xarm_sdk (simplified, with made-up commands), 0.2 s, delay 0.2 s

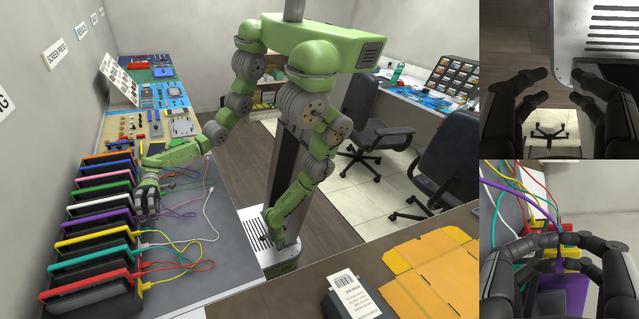R 564 206 927, 10 99 1, 2 -1 100, 0, tips 18 -6 131, 18 7 131, -18 11 130, -18 -11 130. L 18 198 462, -27 0 -96, 0 -100 0, 30, tips 18 23 147, 18 -23 147, -18 -23 147, -18 23 147. Base. Camera 457 675 1495, -29 -72 -63, -94 35 4
right.set_servo_cartesian([563.7, 205.9, 927.1, 89.5, -1.4, 174.0])
right.set_gripper_position(0)
right.move_thumb(18.1, -6.4, 130.9)
right.move_index(18.4, 6.5, 131.4)
right.move_middle(-18.4, 11.2, 129.9)
right.move_ring(-18.4, -11.1, 129.5)
left.set_servo_cartesian([18.1, 197.7, 462.3, -180.0, 15.5, 0.1])
left.set_gripper_position(203)
left.move_thumb(18.4, 23.2, 146.7)
left.move_index(18.4, -22.8, 146.8)
left.move_middle(-18.4, -22.8, 146.8)
left.move_ring(-18.4, 23.0, 146.6)
base.move(0.0, 0.0, 0.0)

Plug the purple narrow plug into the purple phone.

right.set_servo_cartesian([571.5, 205.0, 927.9, 89.6, -1.4, 174.0])
right.move_thumb(18.1, 11.6, 116.8)
right.move_index(18.4, -20.8, 107.5)
right.move_middle(-18.4, -14.8, 110.9)
right.move_ring(-18.4, 15.3, 109.9)
left.set_servo_cartesian([17.6, 197.7, 462.4, -180.0, 15.4, 0.2])
left.set_gripper_position(204)
left.move_thumb(18.4, 23.3, 146.0)
left.move_index(18.4, -23.1, 146.9)
left.move_middle(-18.4, -23.1, 146.9)
left.move_ring(-18.4, 22.9, 147.1)
base.move(0.0, -0.1, 0.0)
